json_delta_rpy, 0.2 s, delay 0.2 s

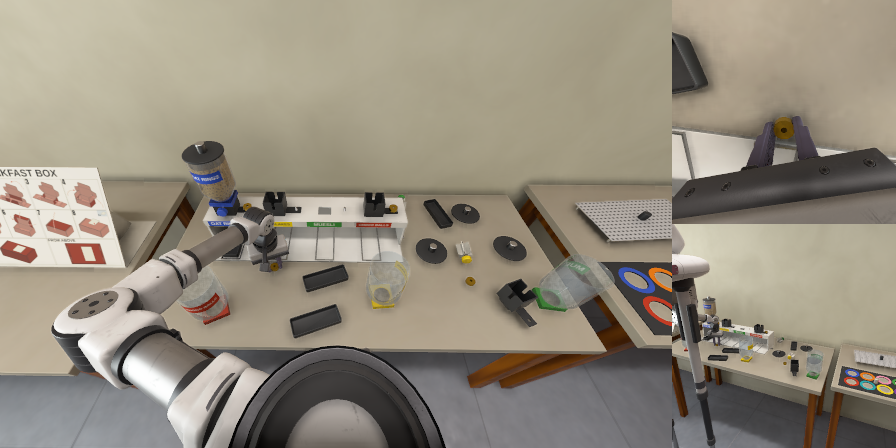R 695 207 16, 1 0 -100, -38 93 -1, 26. Base. Head 1 49. Camera 248 1 735, 66 1 -75, 1 -100 0

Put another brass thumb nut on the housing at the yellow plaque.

{"arm": {"position": {"x": 0.0, "y": 0.0, "z": 16.4}, "rotation": {"roll": 0.0, "pitch": 0.0, "yaw": 0.3}, "grip": 0.15}}
